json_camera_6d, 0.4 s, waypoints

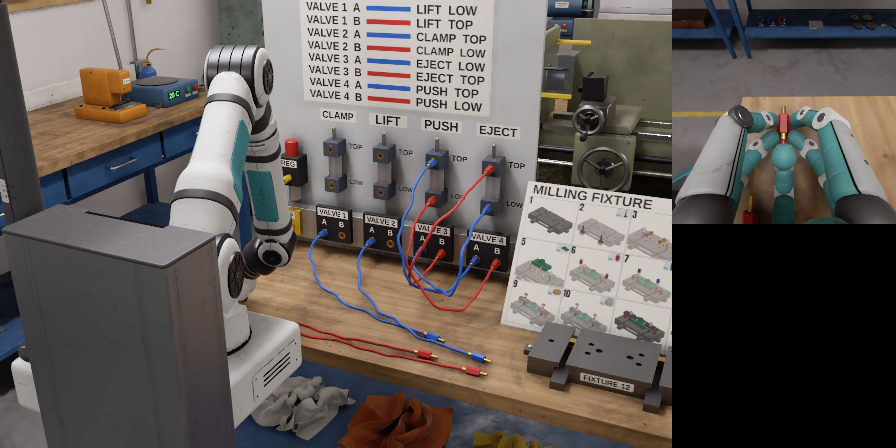R -284 163 1707, -65 48 59, 75 45 48, 23, tips 0 -25 147, 23 -8 147, 8 10 146, 12 -17 93, -13 -5 146. Base. Camera 799, -3 -93 -38
{"arm": {"position": [-0.284, 0.163, 1.707], "rotation": [0.036, -0.754, 0.655, 0.755, 0.450, 0.477], "gripper": 0.023, "thumb": [0.000, -0.025, 0.147], "index": [0.023, -0.008, 0.147], "middle": [0.008, 0.010, 0.146], "ring": [0.012, -0.017, 0.093], "little": [-0.013, -0.005, 0.146]}, "base": [0.000, 0.000, 0.000]}

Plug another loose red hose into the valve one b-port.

{"arm": {"position": [-0.284, 0.164, 1.707], "rotation": [0.034, -0.753, 0.657, 0.756, 0.450, 0.476], "gripper": 0.006, "thumb": [0.000, -0.024, 0.147], "index": [0.023, -0.007, 0.147], "middle": [-0.003, 0.000, 0.138], "ring": [0.012, -0.017, 0.094], "little": [0.000, 0.003, 0.138]}, "base": [0.000, 0.000, 0.000]}
